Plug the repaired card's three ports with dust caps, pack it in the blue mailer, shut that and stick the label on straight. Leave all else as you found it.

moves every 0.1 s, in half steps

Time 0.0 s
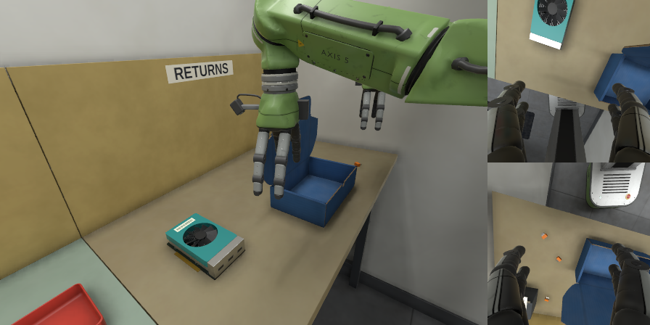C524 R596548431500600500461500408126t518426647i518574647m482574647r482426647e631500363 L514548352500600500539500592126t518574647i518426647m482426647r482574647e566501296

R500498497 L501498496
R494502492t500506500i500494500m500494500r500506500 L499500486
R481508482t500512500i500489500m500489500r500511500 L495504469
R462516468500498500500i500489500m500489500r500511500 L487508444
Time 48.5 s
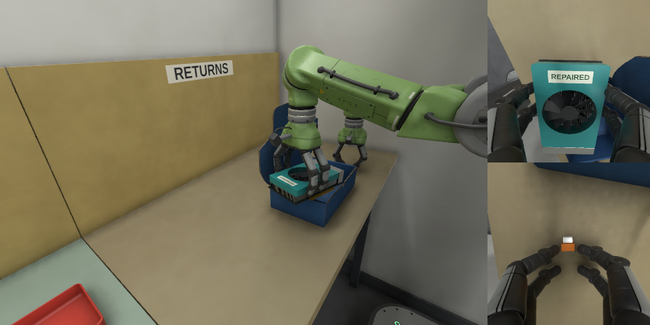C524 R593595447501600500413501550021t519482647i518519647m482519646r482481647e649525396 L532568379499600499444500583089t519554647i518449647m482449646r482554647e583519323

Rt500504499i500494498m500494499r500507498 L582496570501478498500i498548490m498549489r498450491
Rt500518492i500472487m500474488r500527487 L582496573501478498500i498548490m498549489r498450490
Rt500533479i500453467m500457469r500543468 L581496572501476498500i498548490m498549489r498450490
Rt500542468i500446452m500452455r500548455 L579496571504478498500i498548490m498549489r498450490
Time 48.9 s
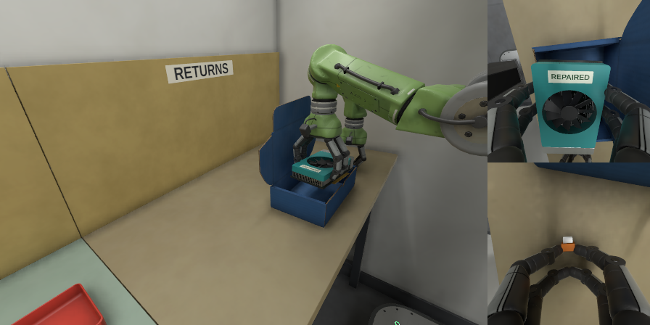C524 R593595447500600500413501550013t519485646i518514645m482506642r482496641e649525396 L549568395499600499430500572089t519554647i518449647m482449646r482554647e584520327

R501490498t500542468i500447452m500457459r500542459 L574502563504480498500i498548490m498549489r498450491
R502478497t500542468i500446451m500456459r500543459 L563510554502482497500i498548490m498549489r498450491
R505458491500504500500i500445450 L542520535501488498500i498548490m498549489r498450491
R509438482500508500500t499541470 L522524518503494499500i498548490m498549489r498450490
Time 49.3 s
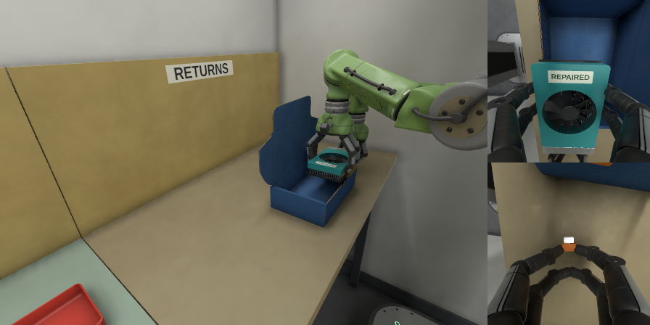C524 R593589446500600500414500551012t519487645i518515645m482505641r482497641e650524395 L560572405499600499423500564089t519554647i518449647m482449646r482554647e585521333

R511420467500516500500 L507522504i498548490m498549489r498450490
R513416454500522500500e524480479 L501512498i498548490m498549489r498450491e499506497
R505436449500520500500 L499504497i498548490m498549489r498450491
R496466453498512499500 Li498548490m498549490r498450491
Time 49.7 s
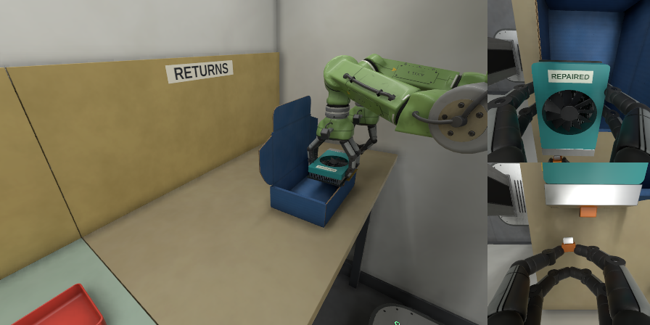C524 R595575437500600500421500562012t518487645i518515645m482505641r482497641e655521390 L560574405500600500423500564089t519554647i518449647m482449646r482554647e585522333

R488490465499506497500 Li498548490m498549490r498450491
R486498477 Li498548490m498548490r498450491
R491500488 Li498548490m498549489r498450491
Li498548490m498549489r498450491
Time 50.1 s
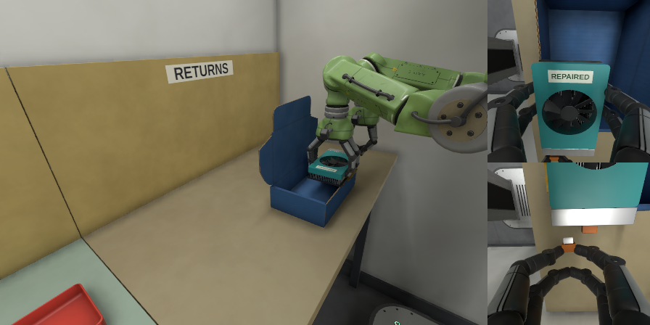C524 R593574434501600500422501563012t518487645i518515645m482505641r482497641e655521390 L560575405501600500423500564089t519554647i518449647m482449646r482554647e585522333

Li498548490m498549489r498450491
Lt500467497i498548490m498549490r498450491
R499500497499502502500 Li498548490m498548490r498450491
R498500492500508500500 Li498548490m498548489r498450490
R498500485500518500500 Li498548490m498549489r498450490
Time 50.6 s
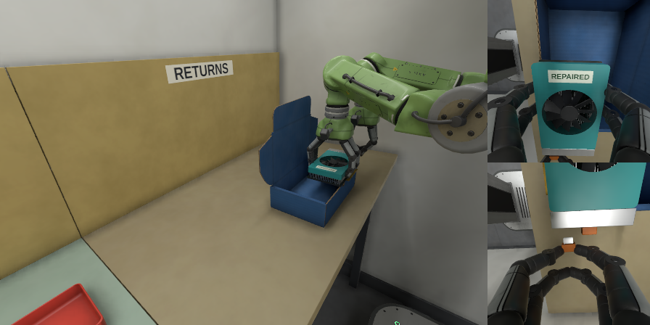C524 R592574433501600500425501566012t518487645i518515645m482505641r482497641e655521390 L560575405501600500423500564089t519554647i518449647m482449646r482554647e585522333

R497500477502526501500 Li498548490m498549489r498450490
R497500475502526501500 Li498548490m498548490r498451491
R496500479500518500500 Li498548490m498548490r498451491
R495500485500510500500 Li498547490m498548490r498451491
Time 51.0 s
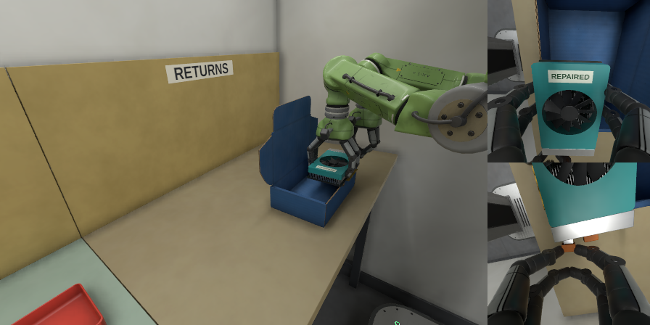C524 R591575429500600500436500577012t518487645i518515645m482505641r482497641e657522390 L560575405500600500423500564089t519554647i518449647m482449646r482554647e585522333

R495500490 Li498547491m498548490r498451491
R495500490 Li498548491m498548490r498451491
R491500488 Li498548491m498548490r498451491
R490502485 Li498548490m498549490r498450491
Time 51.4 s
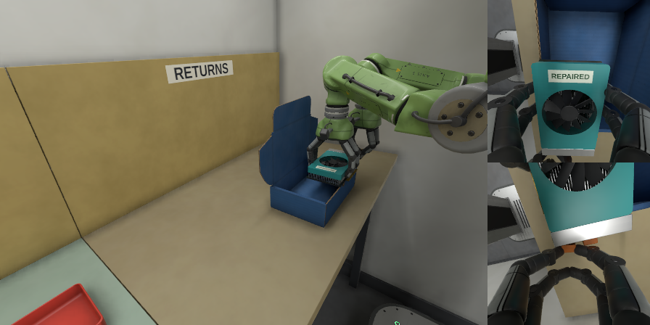C524 R590575427500600501437499578012t517487645i518515645m482505641r482497641e657522390 L560575405500600500423500564089t519554647i518449647m482449646r482554647e585522333

R490502485 Li498548490m498549490r498450491
R492500486 Li498548490m498549490r498450491
R492500486t502540470i499445449 Li498548490m498549489r498450491
Li498548490m499549489r498450491
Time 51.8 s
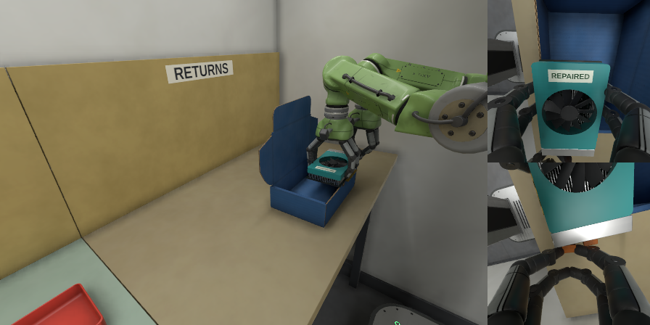C524 R590575427500600501438499578012t518487645i518515645m482505641r482497641e657522390 L560575405500600499423500564089t519554647i518449647m482449646r482554647e585522333

Li498548490m499549490r498450491
Li499548490m499549490r498450491
Li499548490m499549490r499450491
Li499548490m499549489r499450490
R493500491 Li499548490m499549489r499450491
R499500495 Li499548490m499549490r499450491
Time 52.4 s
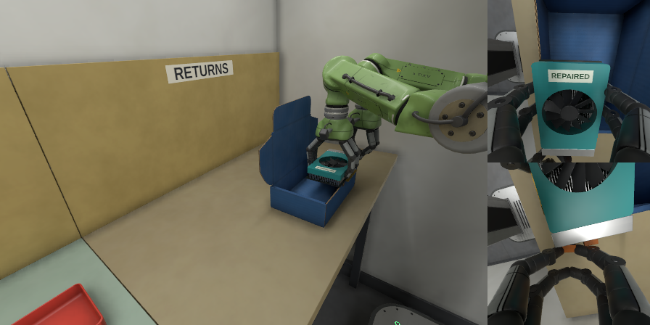C524 R590575427500600501438499578012t519487644i518515645m482505641r482497641e657522390 L560575405500600499423500564089t519554647i518449647m482449646r482554647e585522333

R501500498t500533479i500453466m500464472r500535472 Li499548490m499549490r499450491
R502500501t500512495i500481493m500485493r500514493 Li499548490m499549490r499450491
R503500499t500499500i500500501m500500501r500500501 Li499548490m499549489r499450491
R503500499t500499500i500501500m500501500r500499500 Li499548490m499549489r499450491
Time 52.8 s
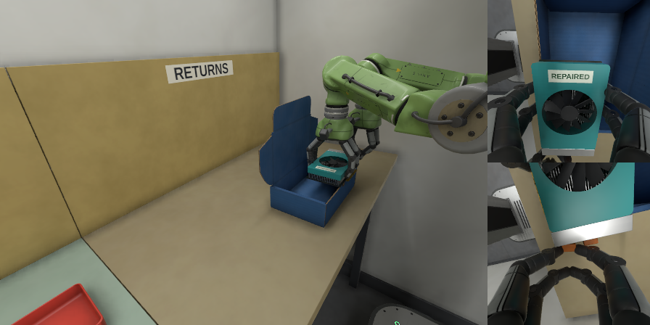C524 R590575427500600501437500578014t519486645i518516646m482507643r482496642e657522390 L560575405500600500423500564089t519554647i518449647m482449646r482554647e585522333

R503500499t500499499i500501499m500501499r500499499 Li499548490m499549489r499450491
R504500500t500499500i500501500m500501499r500499499 Li499548490m499549490r499450491
R506500501t500495500i500504499m500506500r500493500 Li499548490m499549490r499450491
R512498507t500492501i500505500m500510502r500488503 Li499548490m499549489r499450490
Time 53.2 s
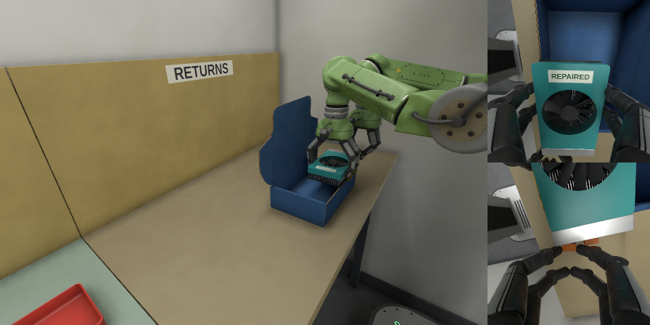C524 R591575427500600500437500578020t519483645i518519646m482509642r482493642e657522389 L560575405501600500423500564089t519554647i518449647m482449646r482554647e585522333

R515498514t500499502i500501500m500505504r500494505 Li499548490m499549489r499450491
R513500513i500502501m500503504r500497504 Li499548490m499549489r499450491
R510500506500502500500t500503501r500500502 Li499548490m499549490r499450491
R508500502t500505500m500497501r500504501 Li499548490m499549490r499450491
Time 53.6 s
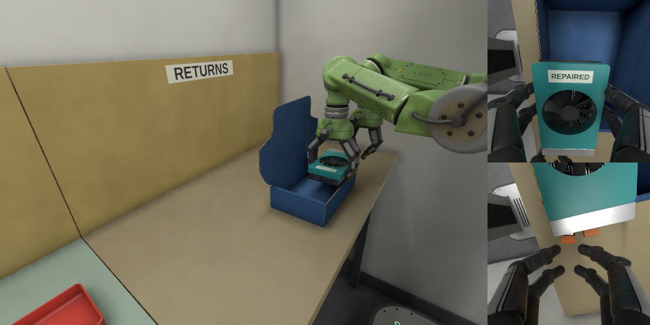C524 R593575430500600500437500578024t519482647i518522647m482516647r482486646e658522389 L560575405500600500423500564089t519554647i518449647m482449646r482554647e585522333

R506500501500502500500t500506500i500501500m500495500r500505500 Li499548490m499549489r499450490
R506502501m500495500 Li499548490m499549489r499450491
R506500501500502500500t500505500m500494500r500506500 Li499548490m499549489r499450491
R504500500t500505500m500495500r500505500 Li499548490m499549490r499450491
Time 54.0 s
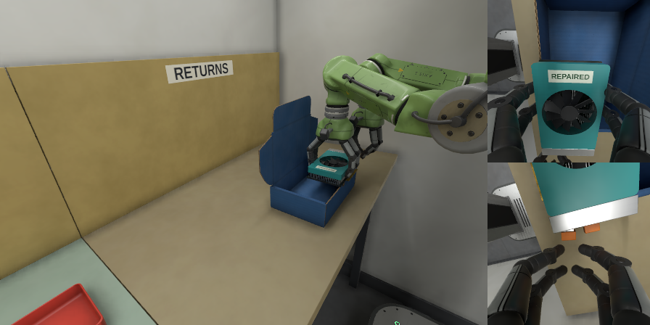C524 R594575430500600500438500579019t519488647i518523647m482511647r482490647e658522389 L560575405501600500423500564089t519554647i518449647m482449646r482554647e585522333

R503500502500502500500t500505500m500494500r500505500 Li499548490m499549490r499450491
Rt500505500m500495500r500504500 Li499548490m499549489r499450490
Ri500499500m500498500r500501500 Li499548490m499549489r499450491
Rt500517491i500473489m500474485r500526485 Li499548490m499549489r499450491
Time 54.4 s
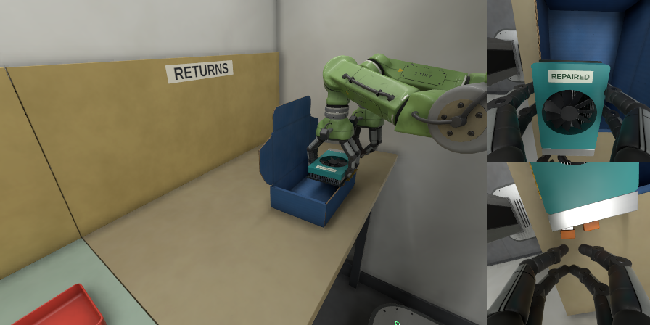C524 R594575431500600500439500579013t519493647i518523647m482507648r482493648e658522389 L560575405500600500423500564089t519554647i518449647m482449646r482554647e585522333

Rt500532477i500451469m500454461r500546461 Li499548490m499549490r499450491
R501498498t500539465i500445452m500446440r500554440 Li499548490m499549490r499450491
R496498495501494498500t500531472i500455461m500449445r500550445 Li499548490m499549489r499450490
R490498494503486499500t500526478i500461470m500454455r500546455 Li499548490m499549489r499450491
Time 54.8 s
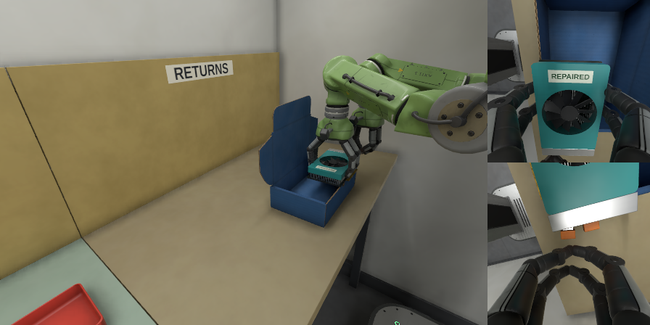C524 R594575430501600500438500578000t519502642i518511642m482505646r482496646e658522389 L560575405500600500423500564089t519554647i518449647m482449646r482554647e585522333

R488498493502482501500t499520484i500467478m500460465r500540465 Li499548490m499549489r499450491
R486500492500480500500t499514489i500475485m500466474r500533474 Li499548490m499549490r499450491
R485500493500478500500t500508493i500483491m500474482r500525482 Li499548490m499549490r499450491
R487500495500478500500t500502497i500493496m500483489r500516489 Li499548490m499549489r499450490
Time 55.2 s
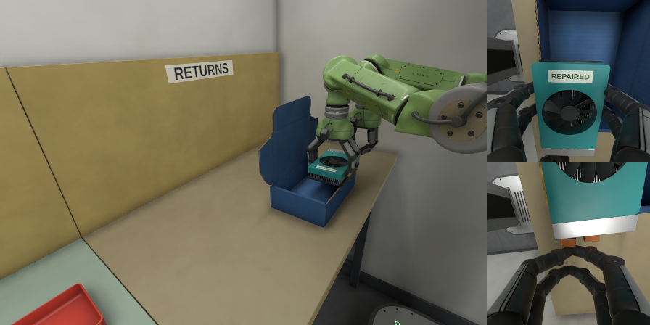C524 R591575430501600501427500569000t518500642i518510642m482505646r482496645e656522390 L560575405500600500423500564089t519554647i518449647m482449646r482554647e585522333

R487500487500484500500t500517487i500474483m500465472r500535472 Li499548490m499549489r499450491
R486500480500490500500t500490505i500509505m500503502r500497502 Li499548490m499549489r499450491
R488500477t500492505i500506505m500501502r500499502 Li499548490m499549489r499450491
R490502478497498501500 Li499548490m499549490r499451491
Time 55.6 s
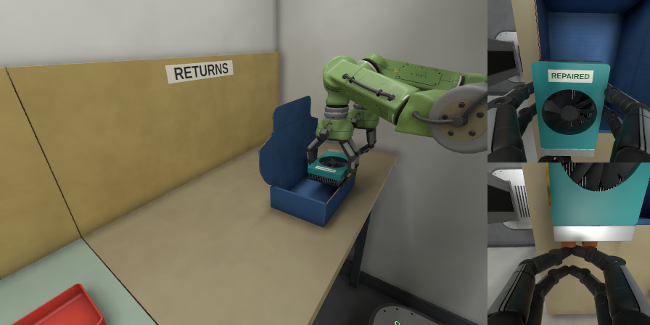C524 R590575429501600502422499563000t518496644i518511643m482507646r482493646e656522390 L560575405500600499423500564089t519554647i518449647m482449646r482554647e585522333

Rt501498502i500503503
Rt501500502i500502503m500498500r500502500
Ri500501503
Ri500500502
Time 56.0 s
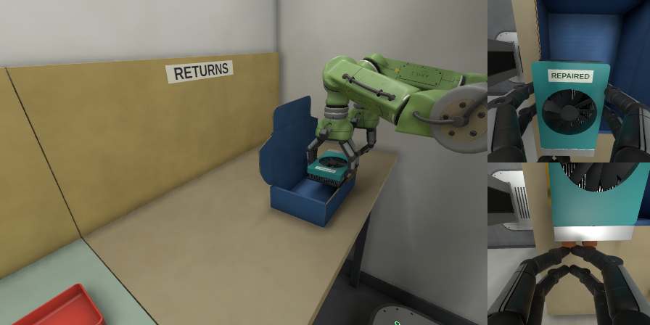C524 R589575428500600502423499563000t518495646i518510645m482507647r482493647e656522390 L559575404500600499423500564089t519554647i518449647m482449646r482554647e585522333

Ri500499501m500497499
Rt501501500i500498501r500503499
Ri500498501 L506496506
R496506491i500498501 L508488507
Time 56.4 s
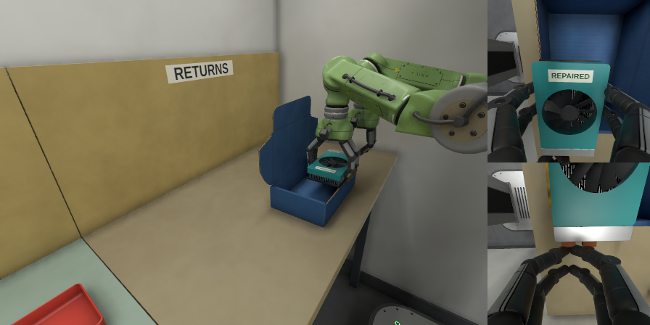C524 R589574428500600502423499563000t518495647i518509646m482507647r482493647e656522390 L559575404500600499423501564089t519554647i518449647m482449646r482554647e585522333

R504506498i500497501 L510478503
R515506507i500496501 L516466493502496501500
R526508515t501497499i500500501m500502499r500498499 L523462477502492501500t499467497m500549489r500450490
R538510523t500492499i500507499m500507499r500493499 L534464451502486501500t499466496i500550489m500551488r500448489
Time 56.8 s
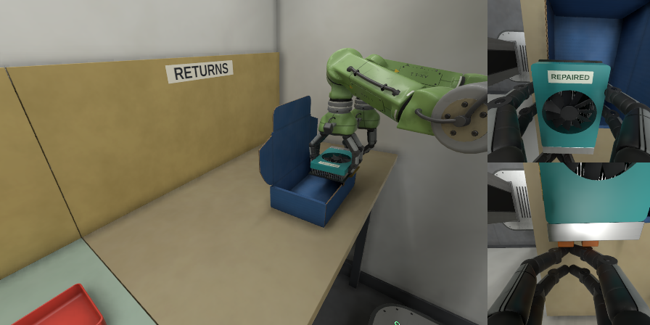C524 R591576430501600501422500563000t519494647i518508647m482507647r482493647e657522390 L562570403500600499422500562089t519554647i518449647m482449647r482554647e586521331

R543512521t500487499i500512499m500513499r500487499 L547476426502480501500
R539512512t500486500i500515499m500515500r500485500 L556484410503476499500
R529512506i500511500 L562488404501474498500
R515508502 L562492400498474499500
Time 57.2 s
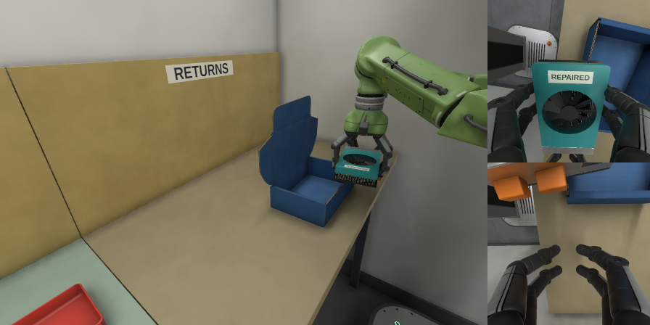C524 R599578434500600501422500562025t519479646i518521646m482521647r482479646e660522387 L573566386499600500413499549089t518554647i518449647m482449647r482554647e592522313

L561494402498474499500
Rt500499500 L559494405501476498500
L554494414501478498500
L543496432501482498500
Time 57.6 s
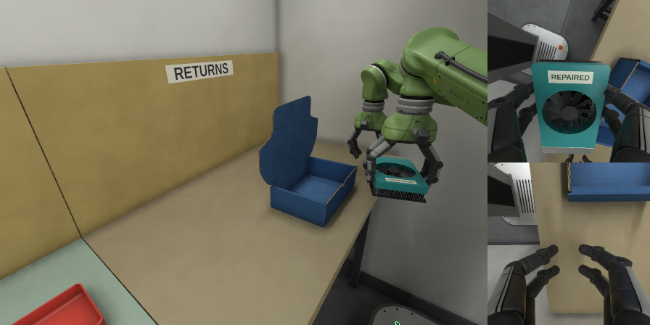C524 R600579434501600501422500562030t519477646i518523646m482523647r482477647e660522387 L585565366499600500406499533089t518554647i518449647m482449647r482554647e593520291

R503498499 L529496455498488499500
L516496477498494499500
hold
L502498501501500498500
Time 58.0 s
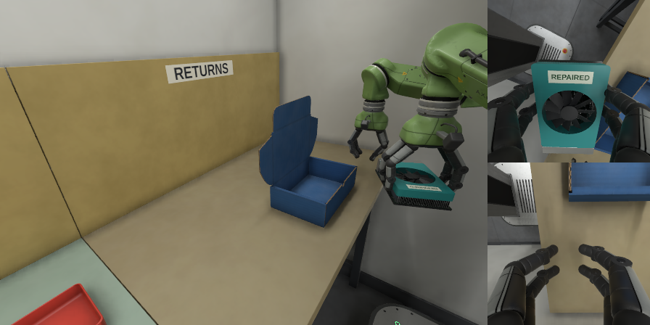C524 R600579434501600501422500562030t519477646i518523646m482523647r482477647e660522387 L589565360499600499404499527089t518554647i518449647m482449647r482554647e592519285

L502498501
hold
hold
B507496500
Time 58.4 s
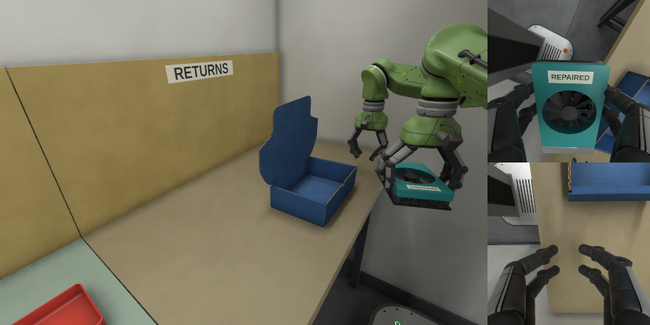C524 R600579434501600501422500562030t519477646i518523646m482523647r482477647e660522387 L589565360499600500404499527089t518554647i518449647m482449647r482554647e592519285

B519490501
B533482502
B544477502
B551473502
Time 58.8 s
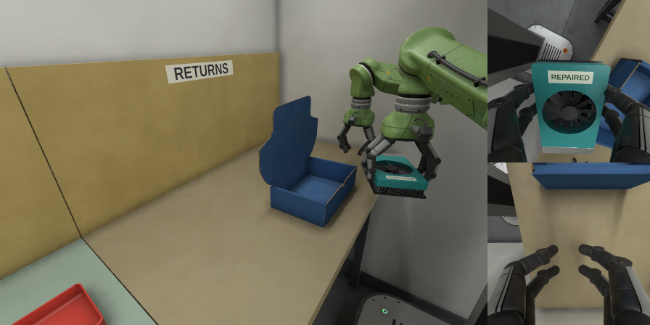C524 R593578448501600502422499562030t519477646i518523646m482523647r482477647e655522399 L583565374499600500404499527089t518554647i518449647m482449647r482554647e587519298

B552472502
Li499550489m499551488r499448489 B548474502
Li499549489m499551488r499448489 B539479502
Lt501466496i499549489m499551488r499448489 B528486501
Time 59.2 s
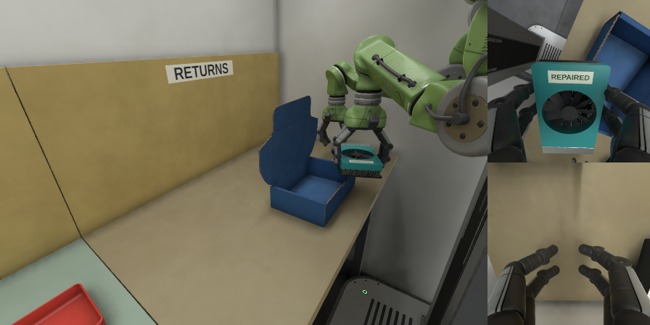C524 R584579470501600500421501562030t519477646i518523646m482523647r482477647e646522420 L574565396499600499404500526089t518554647i518449647m482449647r482554647e578519318

Li499549489m499551488r499448489 B514493501
Li499550489m499551488r499448489
Li499550489m499550488r499448489
Li499550489m499550488r498448489
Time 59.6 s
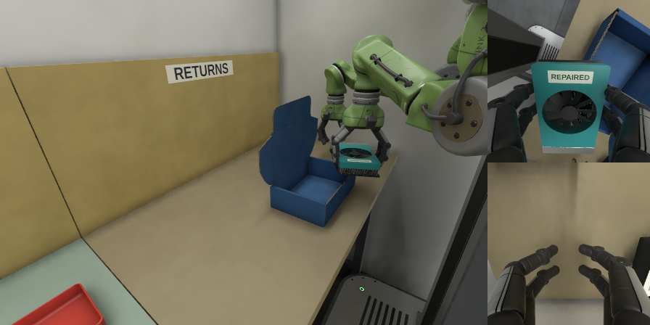C524 R584578470501600501421500561030t519477646i518523646m482523647r482477647e645522424 L574565396499600500404499526089t519554647i518449647m482449647r482554647e577518321

Li498550489m499550488r498448489
Li498550489m498550488r498448489
Li498550489m498550488r498448489
Li498550489m498550488r498448489
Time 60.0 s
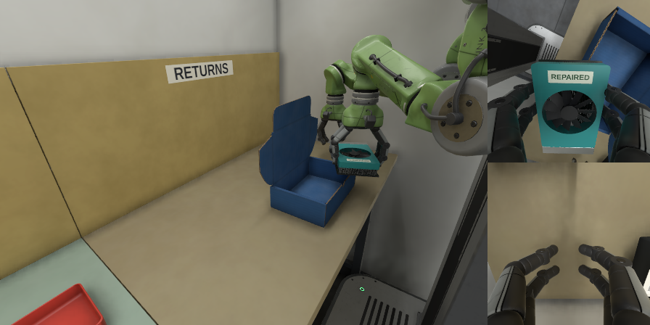C524 R583579471501600501421500562030t519477646i518523646m482523647r482477647e644522424 L573565397499600499404499526089t519554647i518449647m482449647r482554647e577519322

Li498549489m498550488r498448489
Li498549489m498550488r498448489
Li498549489m498550488r498449489
R498498499500496500500 Li498549489m498550488r498449489
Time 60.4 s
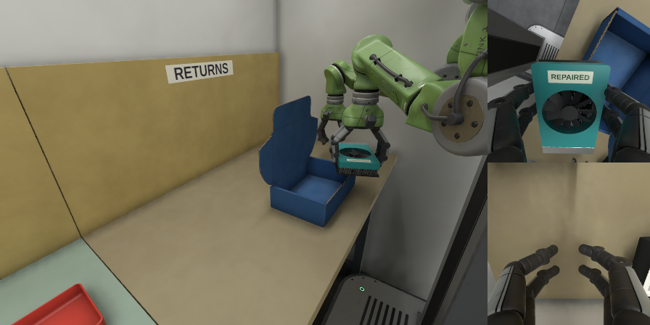C524 R583579471501600501421500561030t519477646i518523646m482523647r482477647e644522424 L573565397499600500404499526089t519554647i518449647m482449647r482554647e577519322

R488496504500484500500 Li498549489m498550488r498449489
R476494509500466500500 Li498549489m498550488r498449489
R463490515500442500500 Li498549489m498550488r498449489
R449486518500424500500 Li498549489m498550488r498449489
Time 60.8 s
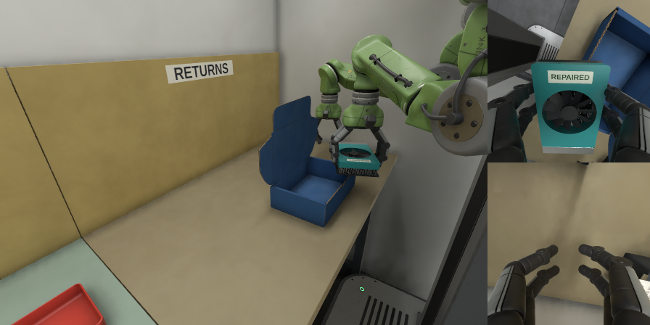C524 R577577473501600501406500534030t519477646i518523646m482523647r482477647e640522427 L573565397499600500404499526089t519554647i518449647m482449647r482554647e577519322

R441482520500414500500 Li498549489m498550488r498449489
R438482521500408500500 Li498549489m498550488r498449489
R435482521500404500500 Li498549489m498550488r498449489
R435482521499402502500 Li498549489m498550488r498449489
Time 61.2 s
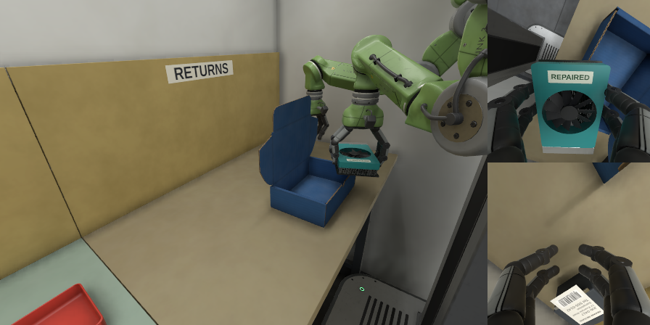C524 R563574477500600501405501468030t519477646i518523646m482523647r482477647e629520434 L573565397499600500404499526089t519554647i518449647m482449647r482554647e577519322

R437486522499404502500 Li498549489m498550488r498449489
R437494522500404500500 Li498549489m498550488r498449489
R437502522500404500500 Li498549489m498550488r498449489
R438510521500404500500 Li498549489m498550488r498449489
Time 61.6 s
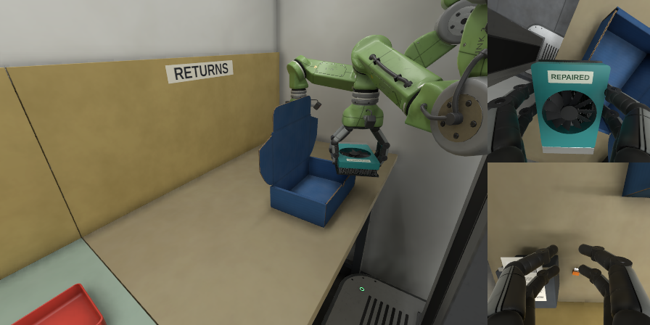C524 R550574482500600500448500415030t519477646i518523646m482523647r482477647e617516441 L573565397499600500404499526089t519554647i518449647m482449647r482554647e577519322

R439518519500404500500 Li498549489m498550488r498449489
R439522519501404503500 Li498549489m498550488r498449489
R440522522501404503500 Li498549489m498550488r498449489
R441522520502406501500 Li498549489m498550488r498449489
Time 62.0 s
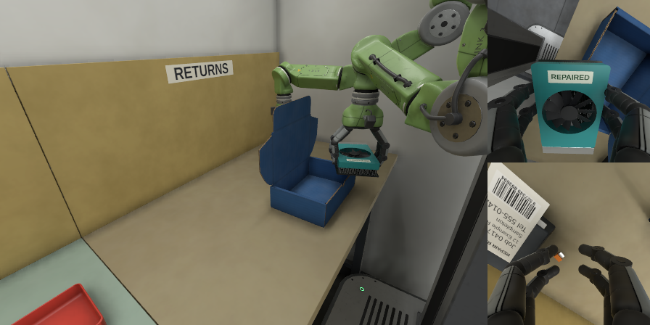C524 R537578487500600500515500401030t519477646i518523646m482523647r482477647e605512448 L573565397499600500404499526089t519554647i518449647m482449647r482554647e577519322

R444520519502412501500 Li498549489m498550488r498449489
R450518516502422501500 Li498549489m498550488r498449489
R464512513501440503500 Li498549489m498550488r498449489
R479508508499460502500 Li498549489m498550488r498449489
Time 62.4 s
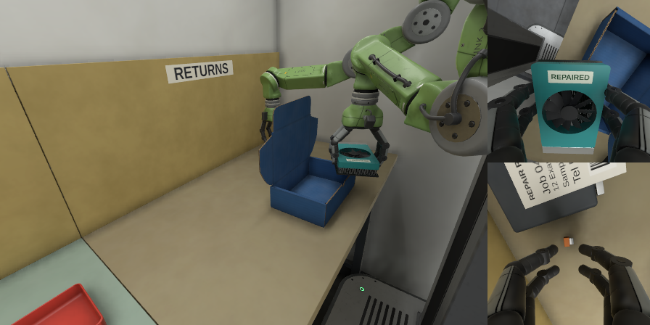C524 R527582490500600500561500421030t519477646i518523646m482523647r482477647e594506453 L573565397499600500404499526089t519554647i518449647m482449647r482554647e577519322

Li498549489m498550488r498449489
R500500500502496501500 Li498549489m498550488r498449489
Li498549489m498550488r498449489
Li498549489m498550488r498449489
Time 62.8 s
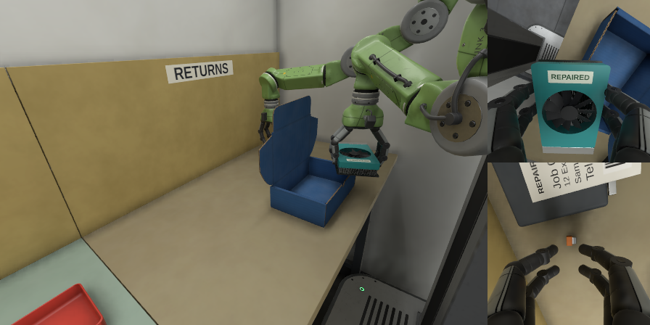C524 R526582490500600500565500424030t519477646i518523646m482523647r482477647e593505453 L573565397499600500404499526089t519554647i518449647m482449647r482554647e577519322

Li498549489m498550488r498449489
Li498549489m498550488r498449489
R502498501 Li498549489m498550488r498449489
Li498549489m498550488r498449489
R502498501 Li498549489m498550488r498449489
Li498549489m498550488r498449489
Li498549489m498550488r498449489
Li498549489m498550488r498449489
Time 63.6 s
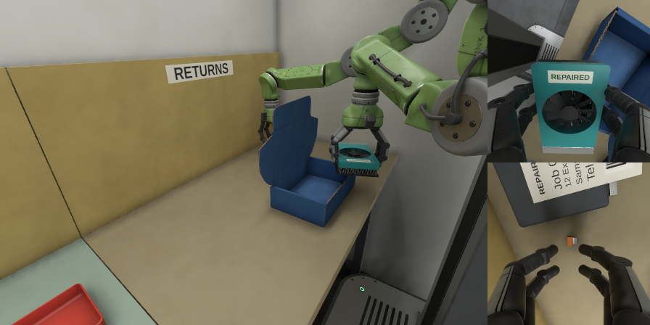C524 R526582490500600500565500424030t519477646i518523646m482523647r482477647e592505454 L573565397499600500404499526089t519554647i518449647m482449647r482554647e577519322

R504506498 Li498549489m498550488r498449489
R503518495 Li498549489m498550488r498449489
R504532493 Li498549489m498550488r498449489
R502544492 Li498549489m498550488r498449489
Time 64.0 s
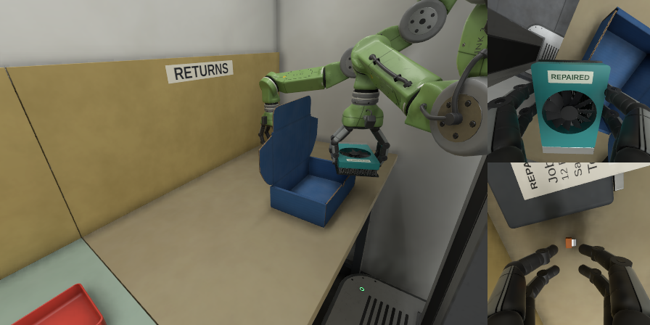C524 R526587490500600500565500424030t519477646i518523646m482523647r482477647e592506454 L573565397499600500404499526089t519554647i518449647m482449647r482554647e577519322

R504544493 Li498549489m498550488r498449489
R502536497i500499500m500499500r500501500 Li498549489m498550488r498449489
R502526497t500506500i500494500m500493500r500507500 Li498549489m498550488r498449489
R501516498t500511500i500488500m500488500r500512500 Li498549489m498550488r498449489
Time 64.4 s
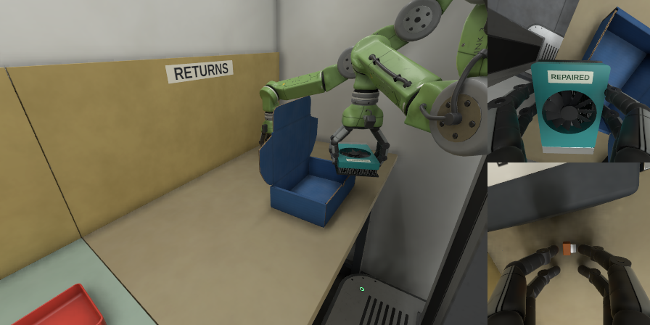C524 R526595489500600500565500424025t519480646i518520646m482520647r482480647e590506454 L573565397499600500404499526089t519554647i518449647m482449647r482554647e577519322

Rt500511500 Li498549489m498550488r498449489
R503500499t500508498i500488496m500487496r500512496 Li498549489m498550488r498449489
Rt500521488i500466480m500468481r500531481 Li498549489m498550488r498449489
Rt500518490i500470483m500474485r500525485 Li498549489m498550488r498449489
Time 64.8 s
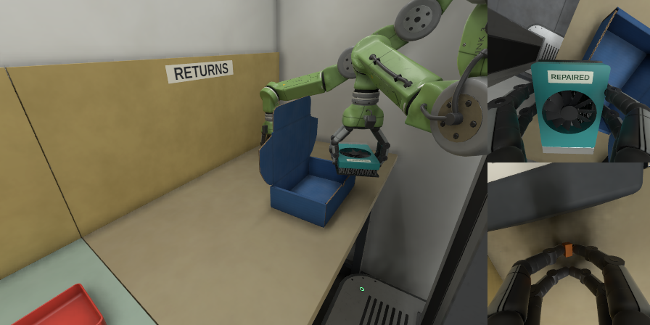C524 R526595489500600500565500424009t519488645i518514646m482505643r482495642e590506454 L573565397499600500404499526089t519554647i518449647m482449647r482554647e577519322

Rt500520491i500470484m500478488r500522488 Li498549489m498550488r498449489
Rt500518492i500468482m500478488r500522488 Li498549489m498550488r498449489
R503496499t500519491i500467481m500477487r500523487 Li498549489m498550488r498449489
R503494499i500465479m500476486r500524486 Li498549489m498550488r498449489
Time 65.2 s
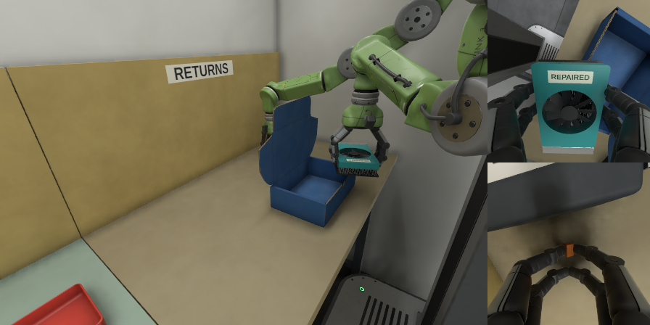C524 R526595489500600500565500424009t519490645i518514647m482505643r482495643e590506454 L573565397499600500404499526089t519554647i518449647m482449647r482554647e577519322

R501486491t500519490i500463478m500475484r500525485 Li498549489m498550488r498449489
R496476479t500520490i500462477m500474484r500526484 Li498549489m498550488r498449489
R494484468t500521489i500461475m500473482r500527483 Li498549489m498550488r498449489
R493500465i500461474m500472482r500528482 Li498549489m498550488r498449489
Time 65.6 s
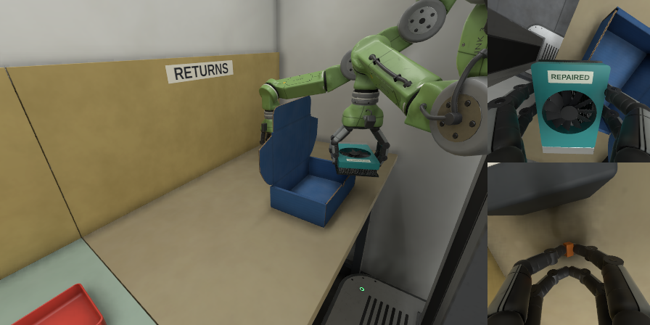C524 R525592484500600500565500424008t519490645i518514647m482505643r482495643e592507452 L573565397499600500404499526089t519554647i518449647m482449647r482554647e577519322

R496512472t500522488i500460473m500471481r500529481 Li498549489m498550488r498449489
R498516487t500520489i500462475m500473482r500527482 Li498549489m498550488r498449489
R499512497t500510496i500481492m500487494r500513494 Li498549489m498550488r498449489
R500506500t500499500i500501500m500500501r500500501 Li498549489m498550488r497449489
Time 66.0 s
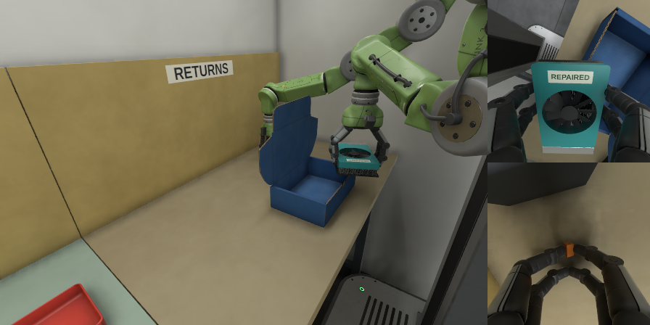C524 R524595482500600500565500424009t519490645i518514647m482505643r482495643e591507451 L573565397499600500404499526089t519554647i518449647m482449647r482554647e577519322

Rm500501500r500499500 Li497549489m498550488r497449489
Rt500498500i500502500m500501500r500499500 Li497549489m498550488r497449489
Rt500498500i500503500m500501499r500498499 Li497549489m497550488r497449489
Rt500496500i500504500m500503499r500497499 Li497549489m497550488r497449489
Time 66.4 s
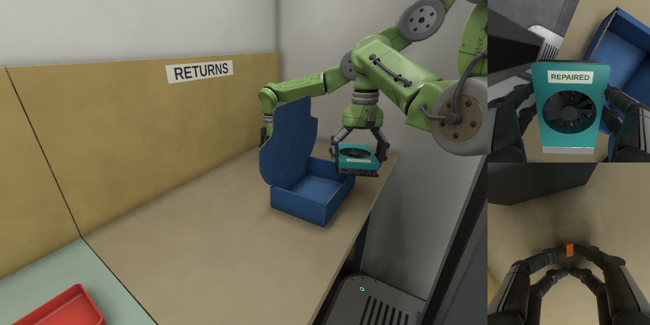C524 R524595482500600500565500424014t519487645i518517647m482507644r482492644e591507451 L573565397499600500404499526089t519554647i518449647m482449647r482554647e577519322

Rt500490501i500509500m500512501r500489501 Li497549489m497550488r497449489
Rt500488501m500513502r500487502 Li497549489m497550488r497449489
Rt500493501i500508500m500512503r500488503 Li497549489m497550488r497449489
Rt500498501m500507502 Li497549489m497550488r497449489
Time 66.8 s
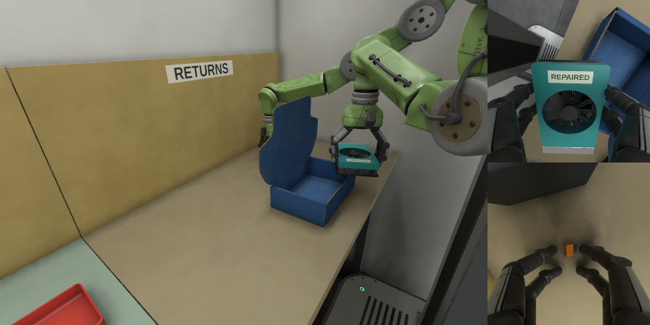C524 R524595482500600500565500424032t519476646i518524647m482520646r482480645e591507451 L573565397499600500404499526089t519554647i518449647m482449647r482554647e577519322

Li497549489m497550488r497449489
R503498499i500501500r500498501 Li497549489m497550488r497449489
Ri500498500m500501500 Li497549489m497550488r497449489
Li497549489m497550488r497449489
R503488499i500497500 Li497549489m497550488r497449489
